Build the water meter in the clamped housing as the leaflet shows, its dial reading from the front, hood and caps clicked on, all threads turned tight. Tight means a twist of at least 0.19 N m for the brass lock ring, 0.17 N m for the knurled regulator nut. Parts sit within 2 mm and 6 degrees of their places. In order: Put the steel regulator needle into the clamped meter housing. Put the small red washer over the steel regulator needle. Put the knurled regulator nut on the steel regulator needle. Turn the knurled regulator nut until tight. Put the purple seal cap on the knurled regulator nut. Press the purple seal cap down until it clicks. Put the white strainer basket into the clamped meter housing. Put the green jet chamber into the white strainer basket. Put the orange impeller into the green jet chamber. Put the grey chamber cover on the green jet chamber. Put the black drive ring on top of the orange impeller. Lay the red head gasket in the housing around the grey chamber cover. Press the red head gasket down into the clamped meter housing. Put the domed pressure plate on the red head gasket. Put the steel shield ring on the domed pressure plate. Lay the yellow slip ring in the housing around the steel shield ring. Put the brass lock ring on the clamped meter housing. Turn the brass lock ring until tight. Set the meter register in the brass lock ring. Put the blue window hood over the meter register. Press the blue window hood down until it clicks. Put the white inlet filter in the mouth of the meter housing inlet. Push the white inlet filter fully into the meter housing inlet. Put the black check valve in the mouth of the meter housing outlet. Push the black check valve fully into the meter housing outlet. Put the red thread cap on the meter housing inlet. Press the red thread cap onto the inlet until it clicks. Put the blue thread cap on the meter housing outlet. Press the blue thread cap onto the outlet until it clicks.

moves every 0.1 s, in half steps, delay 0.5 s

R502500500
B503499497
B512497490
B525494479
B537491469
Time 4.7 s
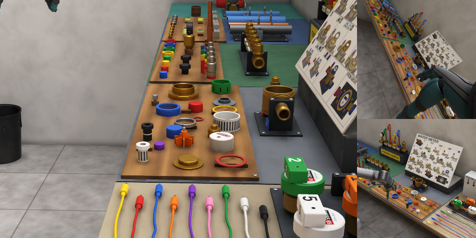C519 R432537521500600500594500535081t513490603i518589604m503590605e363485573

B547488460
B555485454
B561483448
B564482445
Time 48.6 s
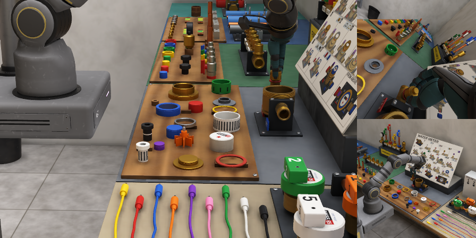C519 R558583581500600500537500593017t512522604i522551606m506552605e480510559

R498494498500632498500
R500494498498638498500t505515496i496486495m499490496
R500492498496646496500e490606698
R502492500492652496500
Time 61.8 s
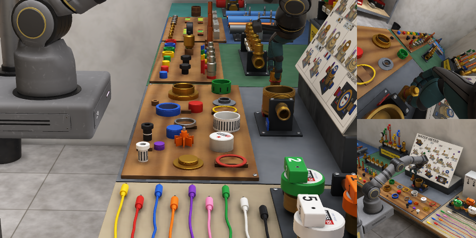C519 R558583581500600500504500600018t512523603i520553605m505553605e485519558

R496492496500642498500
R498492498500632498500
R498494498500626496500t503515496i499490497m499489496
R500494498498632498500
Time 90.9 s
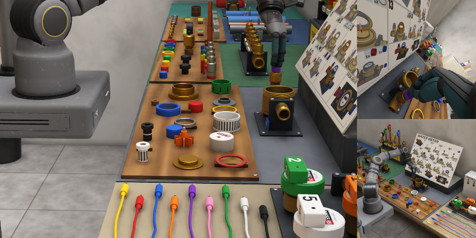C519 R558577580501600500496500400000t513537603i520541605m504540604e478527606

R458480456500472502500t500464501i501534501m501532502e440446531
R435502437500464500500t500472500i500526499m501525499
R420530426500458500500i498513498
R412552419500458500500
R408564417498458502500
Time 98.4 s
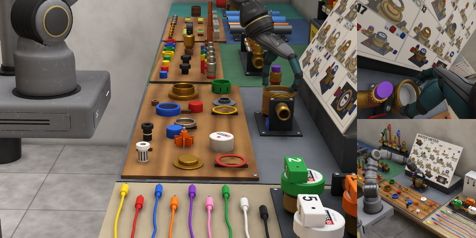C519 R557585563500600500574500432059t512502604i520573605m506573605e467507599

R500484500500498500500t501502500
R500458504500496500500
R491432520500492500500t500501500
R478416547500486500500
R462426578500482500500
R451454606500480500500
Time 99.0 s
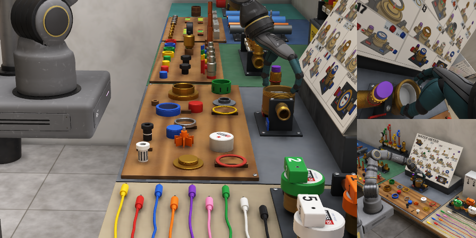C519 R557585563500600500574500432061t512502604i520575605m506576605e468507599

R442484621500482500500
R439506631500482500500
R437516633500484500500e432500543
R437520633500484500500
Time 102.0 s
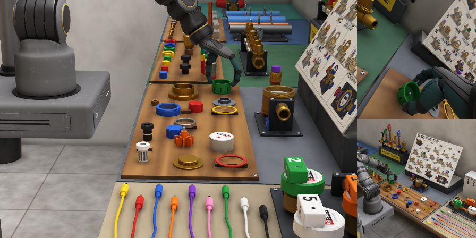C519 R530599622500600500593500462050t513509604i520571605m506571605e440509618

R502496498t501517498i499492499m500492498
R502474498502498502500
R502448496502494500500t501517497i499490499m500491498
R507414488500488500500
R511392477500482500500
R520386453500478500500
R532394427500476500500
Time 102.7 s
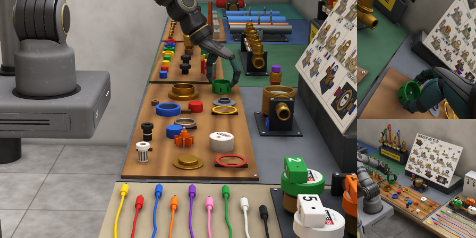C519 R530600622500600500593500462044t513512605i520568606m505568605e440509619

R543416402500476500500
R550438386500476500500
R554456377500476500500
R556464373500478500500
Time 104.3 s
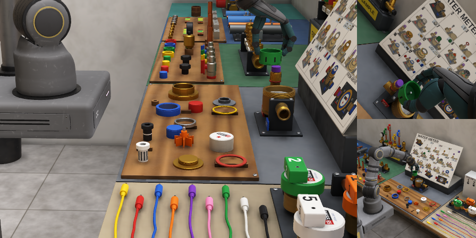C519 R554569571499600500600501504044t513512605i520568606m505568605e457492577

hold
hold
hold
R498502498
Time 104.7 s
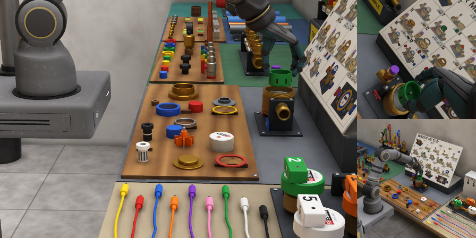C519 R557579563500600500599500513044t513512605i520568606m505568605e464495571

R498506500502500502500
R496510500
R496514500
R498516500502500502500e508504502
R498516498e508506502
R500516500e508506502
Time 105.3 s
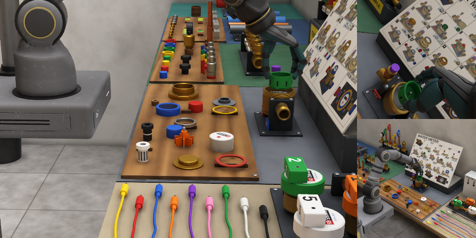C519 R557579563500600500599500513044t513512605i520568606m505568605e464495571

R500516498e506506500
R500516500
R500514498t500511498i500494499m500494499
R500512500t500503500i500499500m500499500
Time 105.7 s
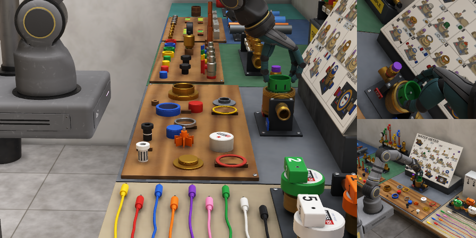C519 R557581563499600501599501513044t513512605i520568606m505568605e465496570

Rt500499500i500501500m500501500
Rt500499500i500502500m500502500
Rt500499500i500502500m500502500
Rt500498500i500503500m500503500
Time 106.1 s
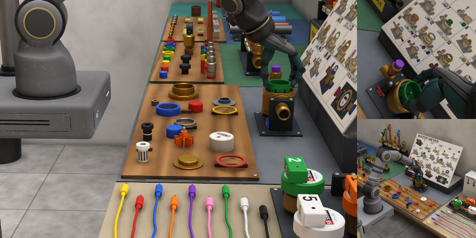C519 R557584563499600501599501513044t513512605i520568606m505568605e466497571

Rt500497500i499504500m500504500
Ri499504500
Ri500504500m500504500
Rm500504500
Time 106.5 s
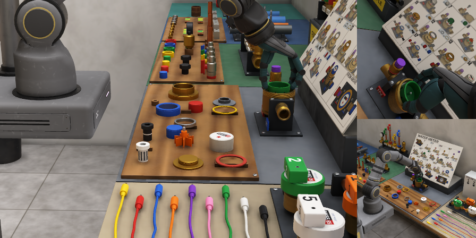C519 R556585563499600501599501513047t513510605i521569605m505570605e466497571

Ri500501500m500505500
Ri500499500
Ri500498500
R498496496t500504500i500497500m500497501
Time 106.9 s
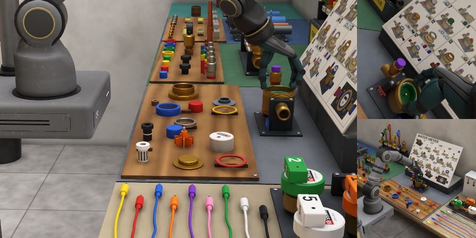C519 R556585563499600501599501513053t512507605i520573605m505571605e466497570

R490478492t500510500i500492500m500490501
R473464481t500512500i500488500m500488501
R444466461t500511500i500488500m500488500
R415482442498500498500t500500499i500499500m500499500
R395502429t501505499i500498499m500496499
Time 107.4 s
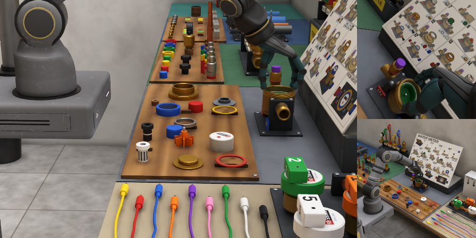C519 R557585563499600501599501513055t512507605i520573605m505574604e466497571

R386516424t500501500i500496500m500496500
R384524422t500503501m500495500
R384528422t500503500i500496500m500496500
R384530420t500506499m500497499
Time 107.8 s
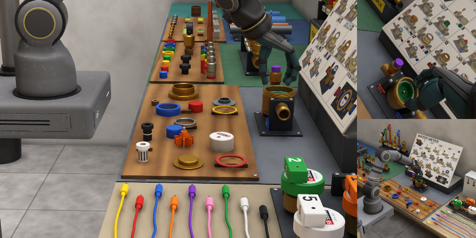C519 R553581561499600501599501513032t513518605i520562606m505563606e463495570

R384530422t500501500m500499500
R384530422t500503500i500498500m500498500
R388528424t500498500i500500501m500501500
R399526431t500499500i500501500m500501500
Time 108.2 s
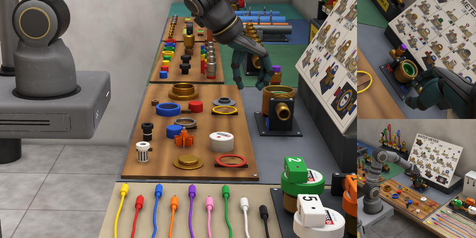C519 R537582550500600501599500513026t513520604i520558605m505558605e452490565

R417522444i500501500m500501500
R446514465
hold
hold
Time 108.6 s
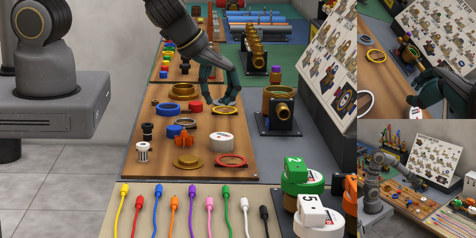C519 R519587538500600501599500513020t513523604i520556605m505556605e445488562

R498502498
hold
hold
hold
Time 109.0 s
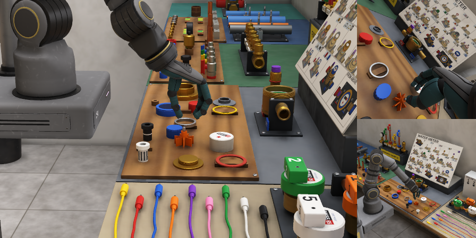C519 R505590529500600501599500513022t513523604i520556605m505556605e442487560

hold
hold
R502500500
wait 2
R502514500498500500500
R502530500
R502544500
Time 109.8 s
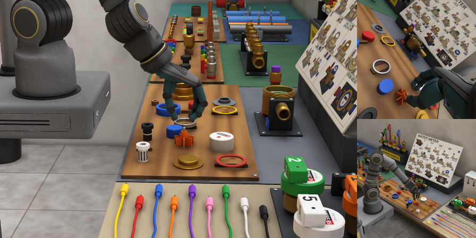C519 R504591528500600500599500513022t513523604i520557605m505556605e442487560

R502546500t500502500i500497500m500498500
R502536500t500504500i500494500m500495500
Rt500504500i500494500
Rt500504500i500494500m500495500
Rt500504500i500494500m500495500
Ri500494500m500495500
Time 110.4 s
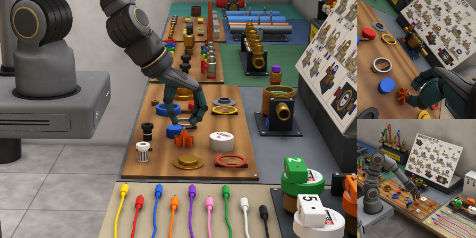C519 R504594528500600500599500513022t513523604i520557605m505556605e444488558

Rt500504500i500493499m500495500
Rt500501500i499498499m500499500
Rt500505499i499498499m500499499
R502498500t501510497i499497499m500497498
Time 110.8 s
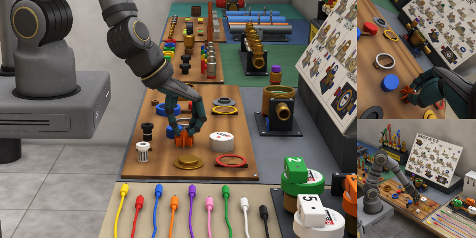C519 R504599528500600500599500513012t513527604i520550606m505551605e448489557

R510478504t501512496i499495498m499496498
R521454513i498494498
R550436533i498493497m499494497
R577432552
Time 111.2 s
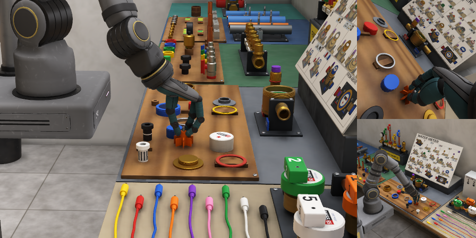C519 R504599528500600500599500513006t513528605i521545606m506547606e448489557

R601438567
R614444574
R620450578
R622452580
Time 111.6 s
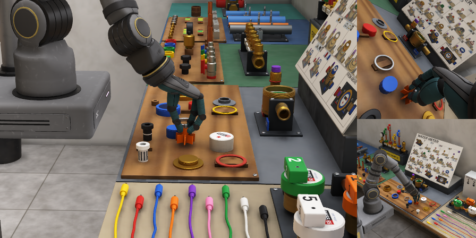C519 R506596528500600500599500513004t513530604i520546606m505548605e446489558

R622454582502500498500
R622456582
R622460582
R620468580
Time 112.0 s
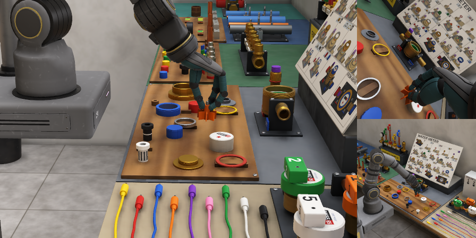C519 R518587537499600499599501513003t513530604i520545605m505547605e444487562

R605488571e568530535
R583510556
R554518537
hold
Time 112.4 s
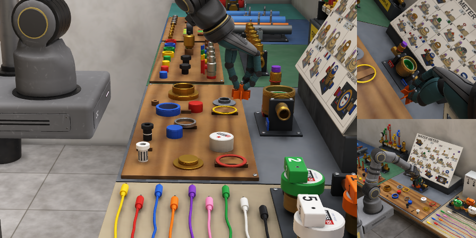C519 R537580549500600500599500514003t513530604i520545605m505547605e450489565

hold
hold
hold
hold
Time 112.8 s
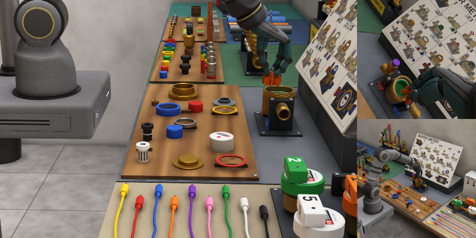C519 R553577561500600500599500514003t513530604i520545605m505547605e460493569

hold
hold
hold
R498498498
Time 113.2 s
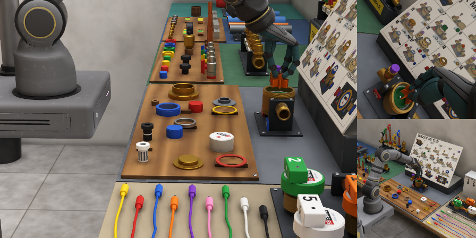C519 R557579563500600500599500513003t513530604i520545605m505547605e464495571

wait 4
R500502500
R500506500500500498500
R500512502
R500514500502500496500
R500516500
R500516498
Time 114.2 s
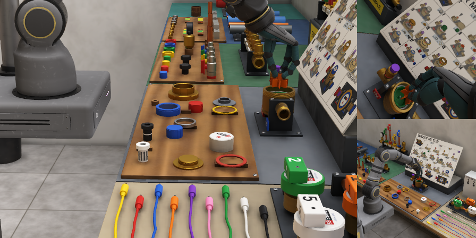C519 R557579563500600500599500513003t513530604i520545605m505547605e463495571

R500516500500500498500
R500516500
R500514500
R500516500
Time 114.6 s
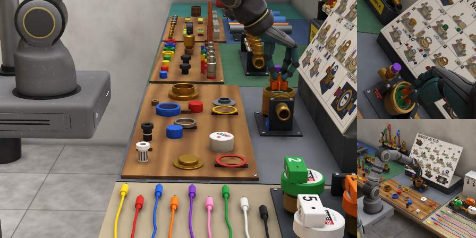C519 R557580564501600501599498514003t513530604i520545605m505547605e464495570

R500516500
R500516498
R500516498
R500516500
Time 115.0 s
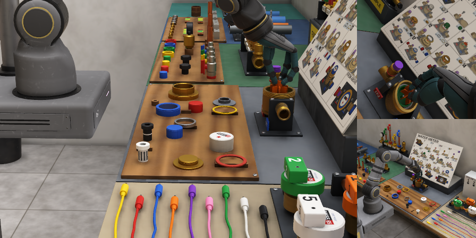C519 R557583563503600501599497513003t513530604i520545605m505547605e464495569

R500516500
R500514498t500510497i499495499
R500514498t500506498i499497499m500497499
Rt500501500i500499500m500499500
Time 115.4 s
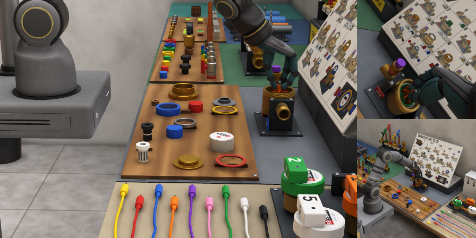C519 R557585563503600501599497513003t513530604i520545605m505547605e465496568

R500508500t500499500i500501500m500501500
Rt500498500i500502500m500502500
Ri500502499m500502499
Rt500498500i500503500m500503500
